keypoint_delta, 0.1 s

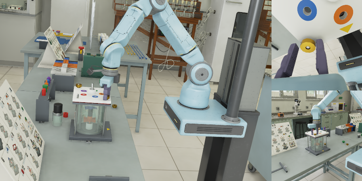R -69 436 1314, 0 100 0, 16 0 99, 38. Base. Camera 1421, 4 29 96, 99 -12 0

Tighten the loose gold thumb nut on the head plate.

R498501496507500521494500480 B500500500
